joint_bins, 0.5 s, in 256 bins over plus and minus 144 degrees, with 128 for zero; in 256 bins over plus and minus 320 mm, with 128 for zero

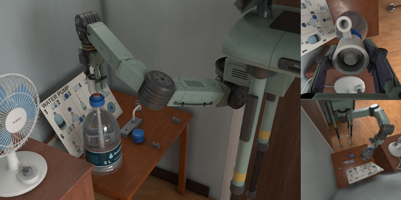R joints -74 109 72 88 71 108 78, 685 228 418, 0 0 -100, -99 14 0, 54. Torso joints 598. Base. Camera -138 1087 1124, 46 -69 -56, -84 -55 -1

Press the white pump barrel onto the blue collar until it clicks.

128 127 129 129 129 127 128 95 128 128 128 128
